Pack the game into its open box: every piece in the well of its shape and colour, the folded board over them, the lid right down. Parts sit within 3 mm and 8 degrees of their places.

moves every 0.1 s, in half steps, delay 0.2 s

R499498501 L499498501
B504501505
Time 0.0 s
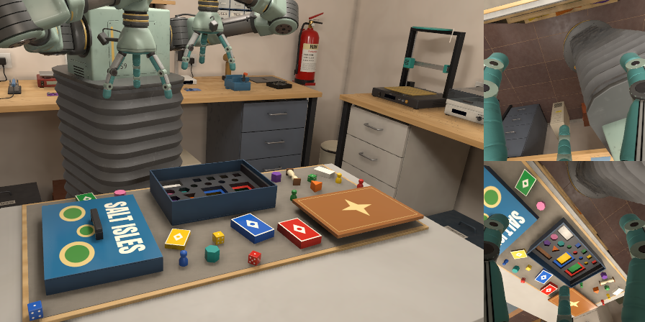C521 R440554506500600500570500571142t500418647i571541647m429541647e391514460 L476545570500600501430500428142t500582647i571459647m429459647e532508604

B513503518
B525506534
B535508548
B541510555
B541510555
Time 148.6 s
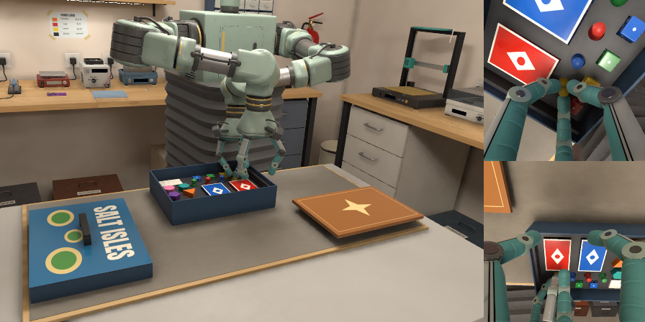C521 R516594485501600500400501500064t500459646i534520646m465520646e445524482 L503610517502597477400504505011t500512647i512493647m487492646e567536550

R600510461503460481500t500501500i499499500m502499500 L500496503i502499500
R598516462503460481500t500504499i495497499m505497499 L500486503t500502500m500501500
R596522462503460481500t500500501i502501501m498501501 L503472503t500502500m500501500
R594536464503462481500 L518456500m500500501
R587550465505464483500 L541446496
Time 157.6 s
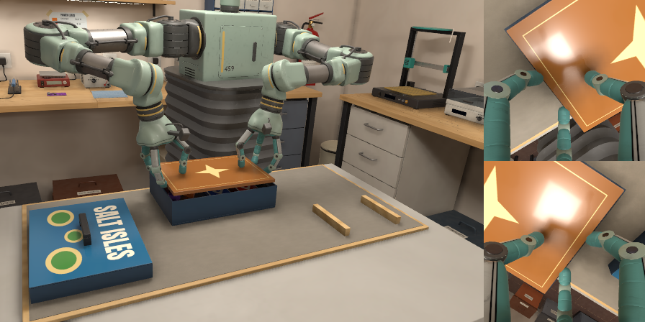C521 R462600484521597510413523456061t500462647i533520647m467520647e386530506 L516601511480597489414477455060t500538647i533480647m467480647e584538559

R510502509501500496500 L487494496499502501500m502516497
R510506509i499486498m501484498 L487498496
R510506509 L487500496i499514497
R510504509m501483498 L487502499
R512502511 L487500499m501516497
L487498499
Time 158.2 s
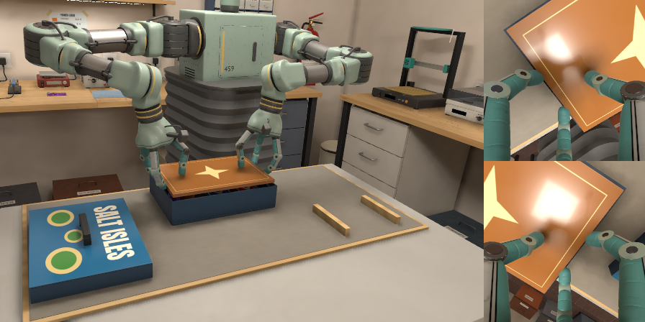C521 R462602484522597510413524456060t500462647i533519647m467520647e386530507 L516602511481598490414478455060t500538647i533481647m467480647e584538559

R510498509
R505498507m501483497 L496494502i498513498e496512499
R496498502 L503494505
R489496498 L512494511
R486494495i498489498m501487498 L515494513
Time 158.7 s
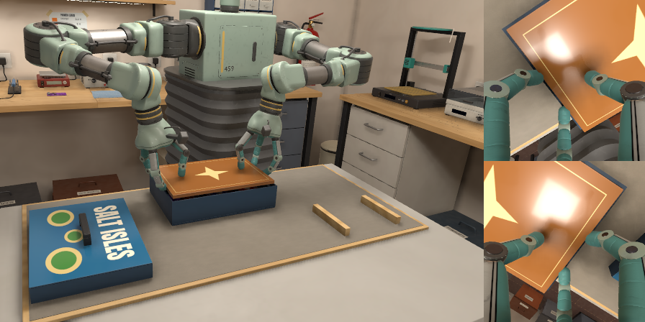C521 R462602484521597510413524456060t500462647i533518647m467519647e386530507 L516603511481598490414478455060t500538647i534482646m467481646e584539559

R486486495i499491498m501489498 L515488513
R486478495i499496499m501494499 L513478512i500507499m501506499
R487460496i499500499m501497499 L513462509i500504500m501503500
R489446498500500500500i501506501m501501500 L512446508i500495501m500499500
R493434499i501510502m499508501 L509434508i501490502m499492502
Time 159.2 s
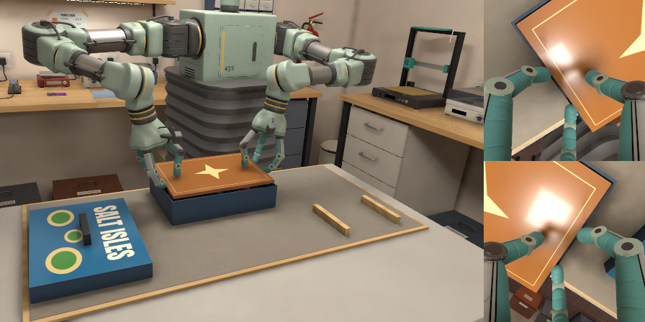C521 R459601482523597511414525456054t500462647i532507645m467506645e384530509 L519601513479597489414477455054t500538647i533493645m467493645e588539561

R494432500i501510502m499511502 L507430507i501489502m499490502
R496448502m499511502 L505448507i500492501m500490502
R497468503m500507501 L503468505
R500486503 L502488504m500496500
hold
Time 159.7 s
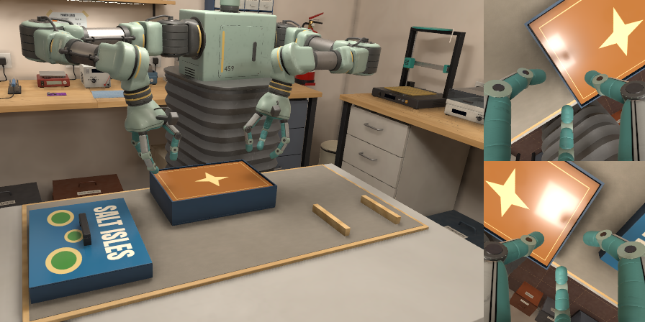C521 R457590481523597511414525456058t500462647i532518647m467515646e382528510 L520590514479597489414477455058t500538647i533483647m467485647e590531562

hold
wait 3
L503498503
hold
hold
L502498504
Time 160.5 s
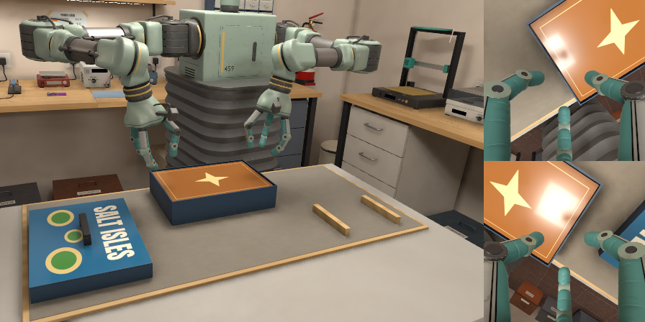C521 R457589481523597511414525456059t500462647i533518647m467519647e382528510 L520589514479597489414477455059t500538647i532481647m467481647e590531562

hold
hold
R486496480497500503500t500509500i492496500m508496500 L516502503501488496500
R472496451497500506500t500502499i497499499m503499499 L530506503504474493500
R453496418495502512500t500505499i493496498m507496498 L540508501507464490500
R442500397492502515500t500505500i495497500m505497500 L540510501508460488500
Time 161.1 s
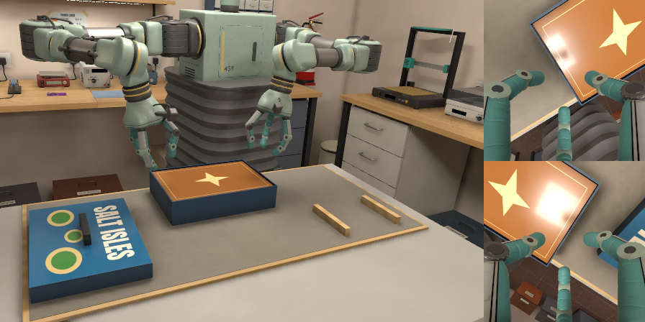C521 R456589480522597511414524456052t500466647i530517647m470517647e382528510 L522589514481597489415478453059t500538647i532481647m467481647e590531562

R434502385491502516500t500504501i497498501m503498501 L535508499509458490500
R431506379491500519500t500503501i497499501m503498501 L534508501509458490500
R431510379490502520500t500501500i499500500m501499500 L533506500509458490500
R431516382490502520500t500505498i494497498m506496498 L534506501509458490500
R433528386490502520500t500503500i498499500m502499500e556496456 L534506501511458491500e495496493
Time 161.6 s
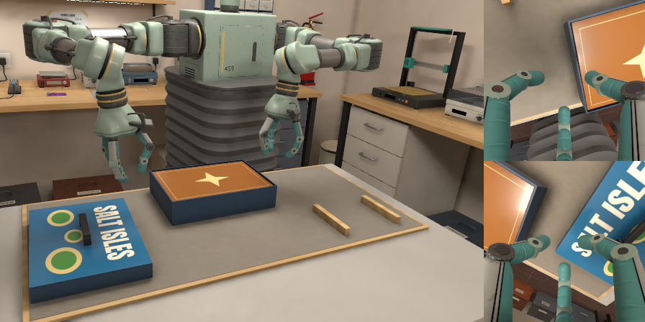C521 R444590458513599506411514456041t500471647i524514647m476514647e387528506 L530592514491599491430487430059t500538647i532481647m467481647e591529563

R437538393491500516500t500503499i496498499m504498499 L537508501512458492500e496502496
R450548415491500513500t500503500i496497499m504498499e545506471 L540510501511458494500e497508497
R466552442t500500501i501500501m499501501 L540510501511462494500
R481538470t500499501 L530506503507474495500
R492520488497500503500i503502501m497502501
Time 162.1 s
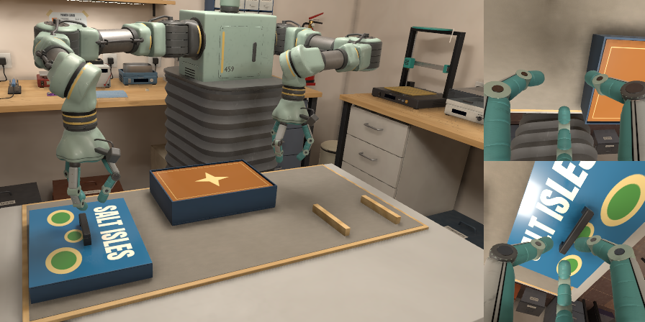C521 R431597436501600501410502456030t500476646i519511645m481511645e397528498 L537594513498600497453497412059t500538647i532481647m467481647e590529562

hold
L502498504500498500500
hold
hold
R504508504
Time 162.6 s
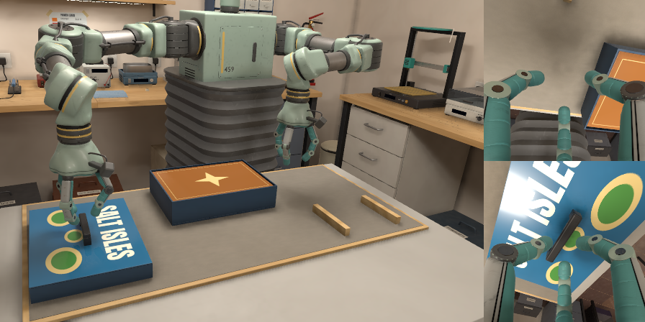C521 R429601433500600500410499456036t500474647i522513647m478513647e399530497 L540595513500600500461500408059t500538647i532481647m467481647e591529563

R504518504
R504528504
R502530504
R502520504
hold
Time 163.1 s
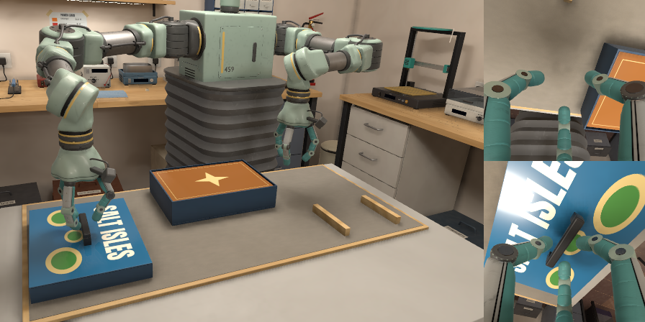C521 R430605433500600500410499456036t500474647i522513647m478513647e400531496 L540595513500600500462500408059t500538647i532481647m467481647e591529563

R502500504 L500496503
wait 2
Rt500509500i493496500m507496500
Rt500502499i498499499m502499499
Rt500506498i492495497m508495497
Rt500510495i486492493m514492493
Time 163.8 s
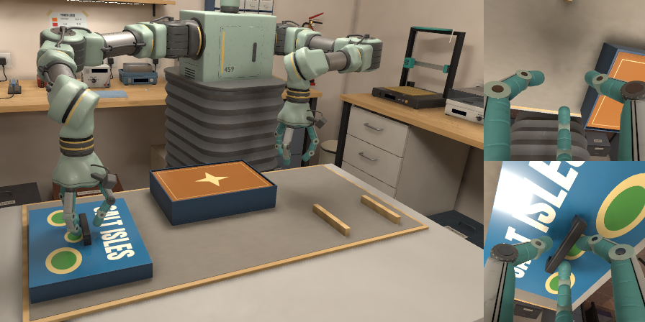C521 R430607433500600499410499456033t500476647i521513647m479513647e400532496 L540594513500600500461500408059t500538647i532481647m467481647e591529563

Rt500514495i484490492m517490492
Rm512492494
R503482505i494493497m506493497
R503458508500502500500i493493496m506493496
R512434516499510501500
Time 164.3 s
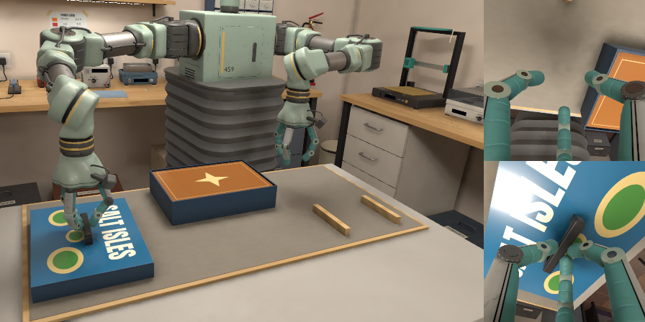C521 R430607433500600500410499456011t500482645i509508642m492508642e400532496 L540594513500600500461500408059t500538647i532481647m467481647e591529563

R524416530499522501500t500512495i493493496m507493496
R538414545500532500500
R545422554500538500500
R550438561500540500500
R552452562500540500500
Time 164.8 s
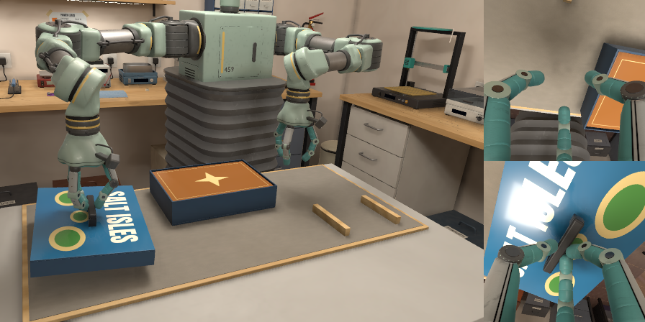C521 R433596436499600499407499464010t500482646i507507643m493507643e397528498 L540594513500600500461500408059t500538647i532481647m467481647e591529563

R553464564500540500500
R554472562501540499500
R553478561500540500500
R551482559501542499500
R549486560500542500500
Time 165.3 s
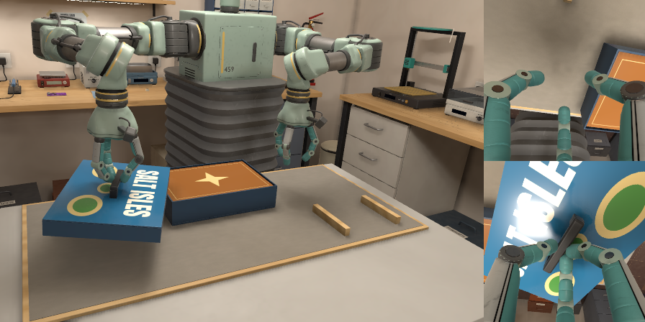C521 R443587448499600499400499492009t500482646i507507643m493507643e395526500 L540594513500600500461500408059t500538647i532481647m467481647e591529563

R549490560501542499500
R550490558499540499500
R548492557499540499500
R548494557499540499500
R548496557501540499500
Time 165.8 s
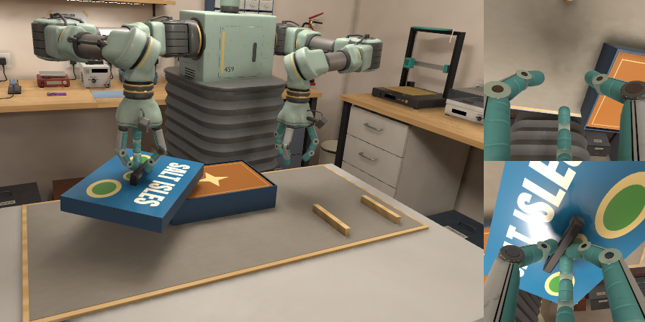C521 R453585459499600500402499521009t500482646i507507643m493507643e395526499 L540594513500600500461500408059t500538647i532481647m467481647e591529563

R550496558501540499500
R550496558501542499500t500513494i495493496m505492496
R549498560500542500500
R550498561500542500500e530502481
R550498561500540500500e534500480
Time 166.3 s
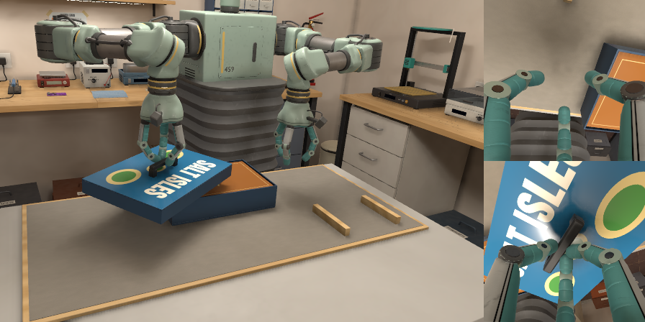C521 R463585470499600500412500547009t500482646i507507643m493507643e398527497 L540594513500600500461500408059t500538647i532481647m467481647e591529563

R554498562501540499500e538498478
R556498563501540499500e540504477
R558500568501542499500
R559502572500542500500
R564504576500540500500
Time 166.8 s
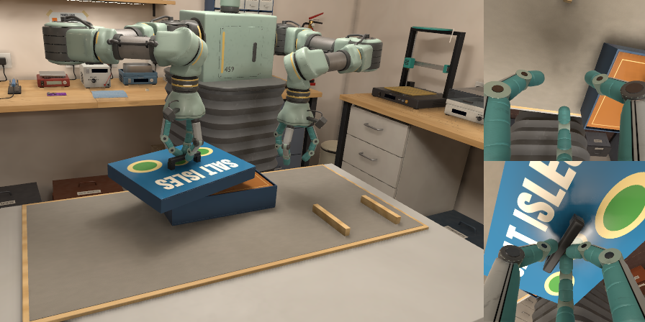C521 R474585482500600500428500570009t500482646i507507643m493507643e405527493 L540594513500600500461500408059t500538647i532481647m467481647e591529563

R562508572500536500500
R553514561501530499500t500512494i494493495m506493495
R538514545501522499500
hold
hold
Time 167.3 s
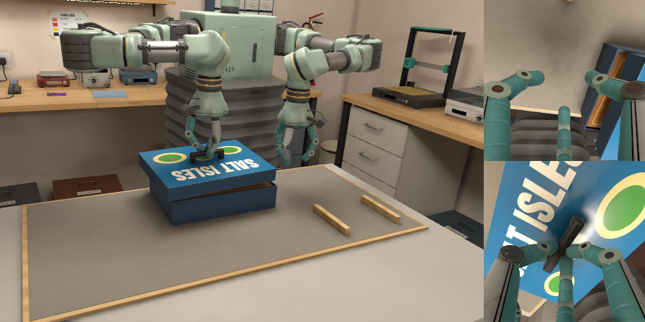C521 R486587496499600500449500586009t500482646i507507643m493507643e417530488 L540594513500600500461500408059t500538647i532481647m467481647e591529563

R502498507
hold
hold
R500496503497500500500
R500500506494500500500
R499504507491500498500
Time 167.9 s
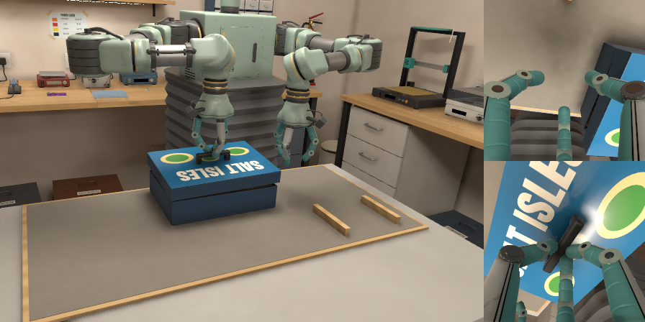C521 R489588499500600501454500589009t500482646i507507642m493507643e419532487 L540594513500600500461500408059t500538647i532481647m467481647e590529563

R499508510489500498500
R499510510487500496500
R499510507
R500510506
R500510503
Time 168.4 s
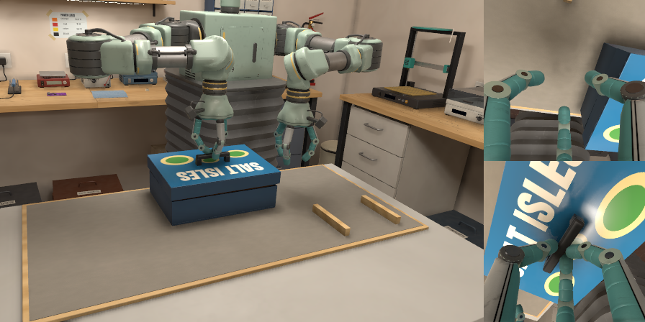C521 R488590499501600495454505589009t500482646i507507642m493507643e419532487 L540594513500600500461500408059t500538647i532481647m467481647e591529563

R500512503
R500512503
R500512503
R500512503
R500512503
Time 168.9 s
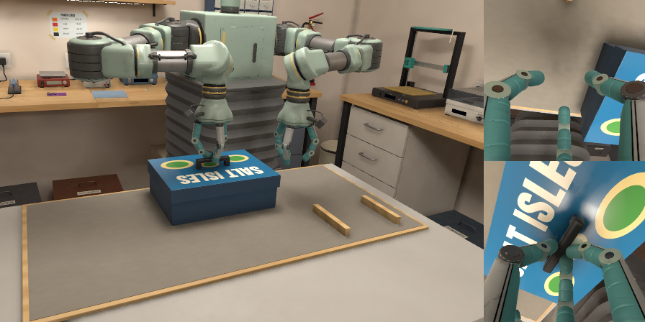C521 R488593499502600493454507589009t500482646i507507642m493507643e419534487 L540594513500600500461500408059t500538647i532481647m467481647e591529563

R500512503
R500510503
R500510503
R502510504
R502512504
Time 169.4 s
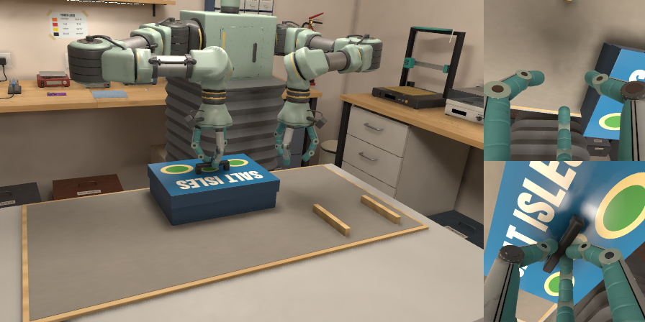C521 R488596499502600493454507589009t500482646i507507642m493507643e419536487 L540594513500600500461500408059t500538647i532481647m467481647e591529563

R502512504
R500512503
R500512503
hold
R500496503
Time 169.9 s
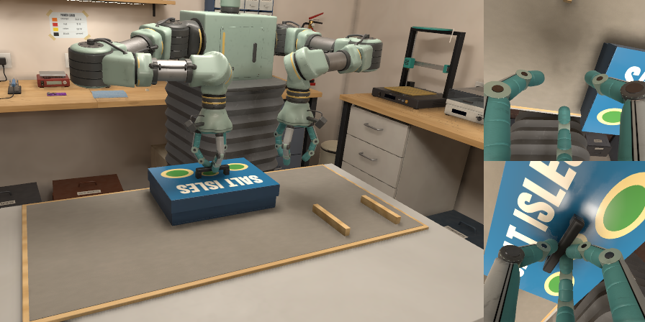C521 R488599499502600493454507589009t500482646i507507642m493507643e419537487 L540594513500600500461500408059t500538647i532481647m467481647e591529563

hold
hold
hold
Rt500513494i495493496m504493496
hold
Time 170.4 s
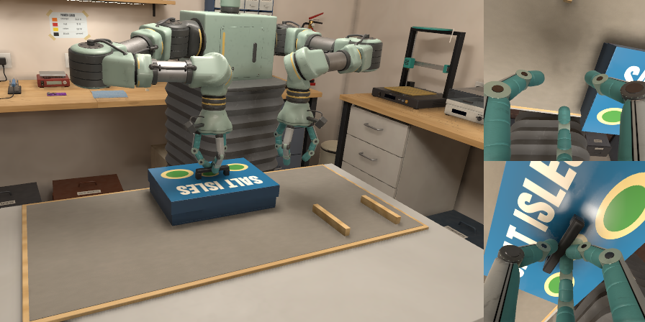C521 R488600499502600493454507589009t500482646i507507642m493507642e419538487 L540594513500600500461500408059t500538647i532481647m467481647e590529563

Rt500510495i496494497m504494497
Rt500504498i499498499m502498499
Rt500499500i501500500m499500500
Rt500498500i502501500m498501500
R500498503t500497500i503501500m497501500
Rt500496500i504502500m496502500
Rt500488500i514507502m486507502
Ri516507503m484507503
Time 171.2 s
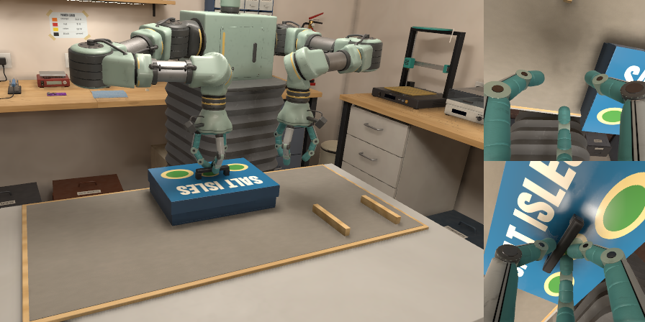C521 R488599499502600493454507589014t500479646i509508642m491508642e419538487 L540594513500600500461500408059t500538647i532481647m467481647e591529563

Ri515506503m485506503
Ri509503502m490503502
R500494503i505502501
R500476503i503501501m497501501
R499452504
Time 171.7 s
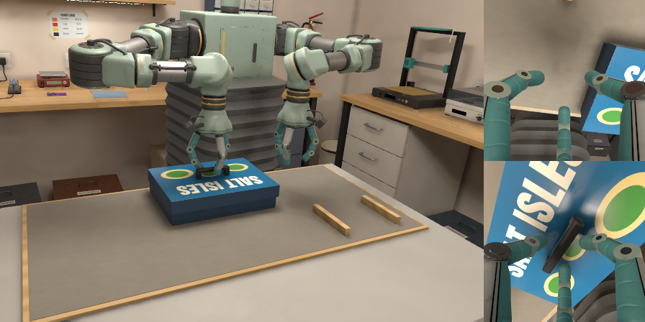C521 R488600499502600493454507589046t500467646i526516646m474516646e419538487 L540594513500600500461500408059t500538647i532481647m467481647e591529563

R490420502
R480400501
R457394497
R433400494
R410418489
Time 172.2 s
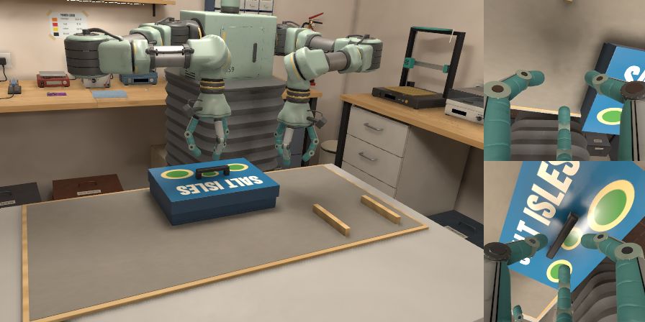C521 R487587499502600493454507589049t500467646i528516646m472516646e418532488 L540594513500600500461500408059t500538647i532481647m467481647e591529563

R400438488
R407458490
R426470493
R456480495499500501500
hold
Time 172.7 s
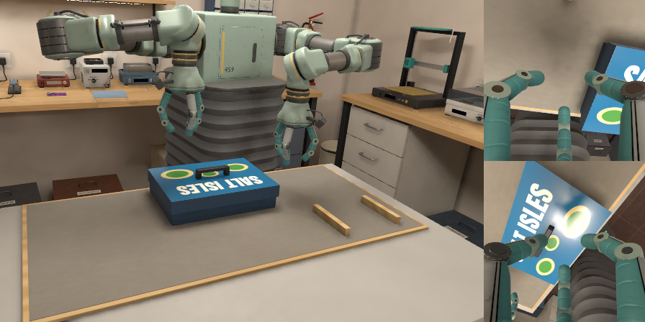C521 R469573497502600493454507589049t500467646i528516646m472516646e400525496 L540594513500600500461500408059t500538647i532481647m467481647e590529563

hold
R500498503
hold
R499498504
hold
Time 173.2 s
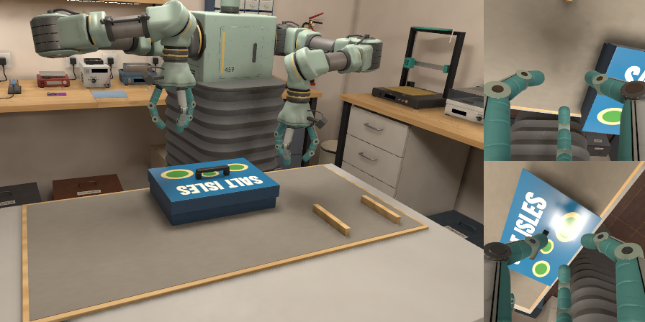C521 R465572496502600492454507589049t500467646i528516646m472516646e395524500 L540594513500600500462500408059t500538647i532481647m467481647e591529563

hold
hold
hold
hold
hold
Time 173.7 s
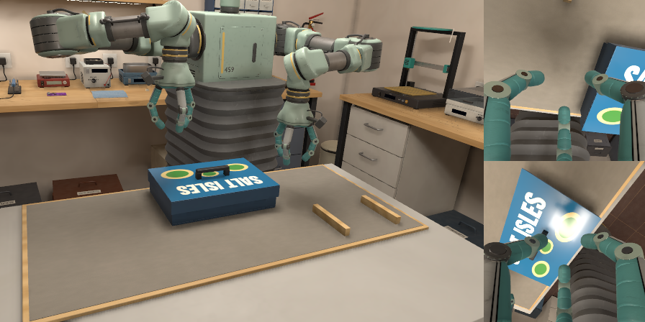C521 R465572496501600492454507589049t500467646i528516646m472516646e395524500 L540594513500600500461500408059t500538647i532481647m467481647e591529563

hold
hold
hold
hold
hold
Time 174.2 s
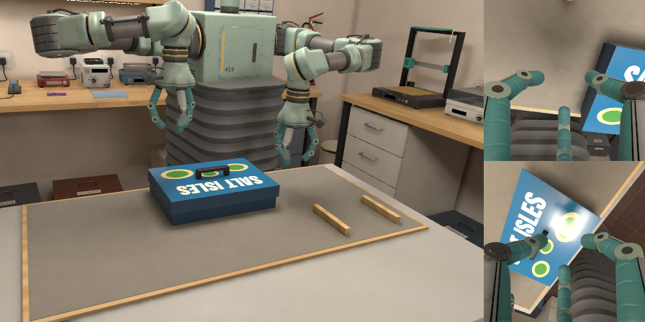C521 R465572496501600492454507589049t500467646i528516646m472516646e395524500 L540594513500600500461500408059t500538647i532481647m467481647e591529563

done
